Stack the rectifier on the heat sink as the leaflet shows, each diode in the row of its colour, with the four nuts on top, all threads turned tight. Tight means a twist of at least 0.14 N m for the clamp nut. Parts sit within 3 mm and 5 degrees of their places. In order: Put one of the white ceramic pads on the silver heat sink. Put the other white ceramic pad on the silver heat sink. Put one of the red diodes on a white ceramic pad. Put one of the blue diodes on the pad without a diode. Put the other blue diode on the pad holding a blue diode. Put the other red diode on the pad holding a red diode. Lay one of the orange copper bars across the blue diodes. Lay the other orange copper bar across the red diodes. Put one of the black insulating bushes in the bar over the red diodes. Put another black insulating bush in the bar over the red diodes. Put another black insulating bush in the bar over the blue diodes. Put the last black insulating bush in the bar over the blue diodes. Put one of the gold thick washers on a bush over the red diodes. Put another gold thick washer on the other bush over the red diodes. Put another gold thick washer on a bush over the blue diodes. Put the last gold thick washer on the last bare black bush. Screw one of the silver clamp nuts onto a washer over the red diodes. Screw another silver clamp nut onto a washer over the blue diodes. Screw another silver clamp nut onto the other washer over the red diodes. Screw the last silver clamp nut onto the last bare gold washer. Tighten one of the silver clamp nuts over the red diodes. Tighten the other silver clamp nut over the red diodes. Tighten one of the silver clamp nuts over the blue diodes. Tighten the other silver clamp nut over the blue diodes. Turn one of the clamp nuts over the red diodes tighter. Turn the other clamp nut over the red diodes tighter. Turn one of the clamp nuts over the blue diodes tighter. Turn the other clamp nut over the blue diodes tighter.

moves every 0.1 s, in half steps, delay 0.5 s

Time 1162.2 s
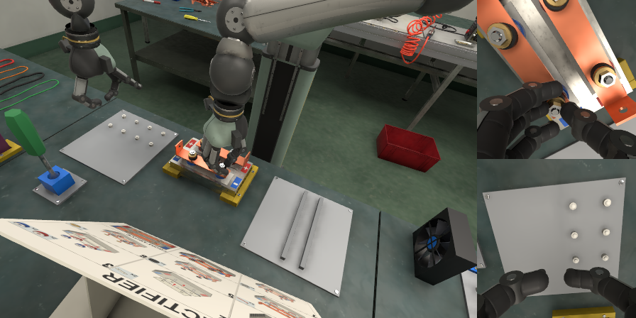C546 R428598380499600499545501589013t500484629i523602629m500514630r477601630e420500450 L507608347501600501590498544010t500513644i523496645m500485646r477497645e575507350

L500496504498618501500
L501498506500616500500e491486508
L501498506500616500500
L502498506500616500500r500501500e495496504
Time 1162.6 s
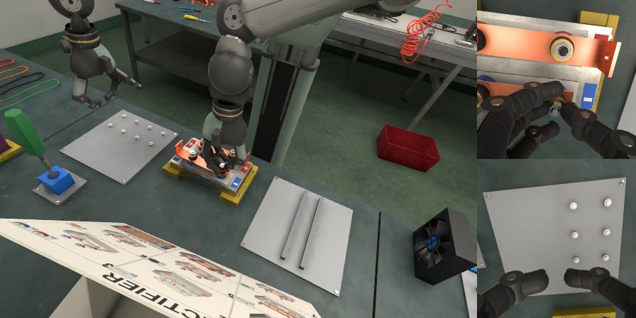C546 R428598380499600499545501589013t500484629i523602629m500514630r477601630e420500450 L507608347502600501587499450010t500513644i523497645m500486647r477498645e572500352

L502498506500616500500
L502498506500616500500t500491497e497496503
L504498505500614500500i500501500
L504500505500616500500m500507498e497496503
